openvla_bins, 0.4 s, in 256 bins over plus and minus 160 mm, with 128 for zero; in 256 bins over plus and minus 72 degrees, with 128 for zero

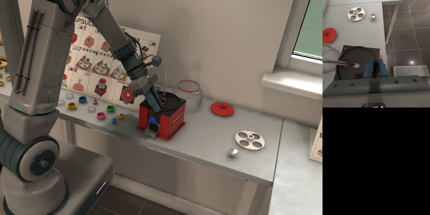R -11 -4 1073, 48 82 31, -34 50 -79, 14. Base. Camera 718, 7 -83 -56

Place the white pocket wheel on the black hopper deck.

134 104 112 128 128 128 33 128 128 128
